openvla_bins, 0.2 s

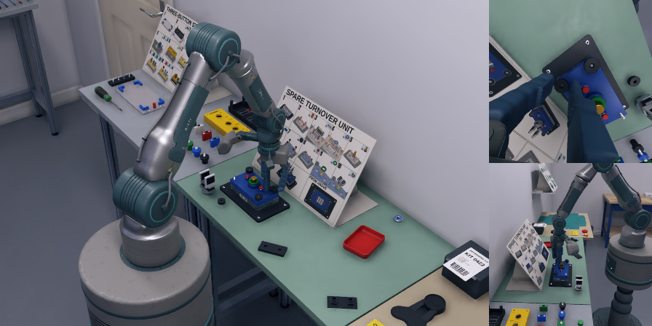R 78 71 2102, 2 82 58, -96 -15 25, 29. Base. Camera 2218, -2 -81 -58

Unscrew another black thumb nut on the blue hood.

131 127 133 129 201 180 83 128 128 128
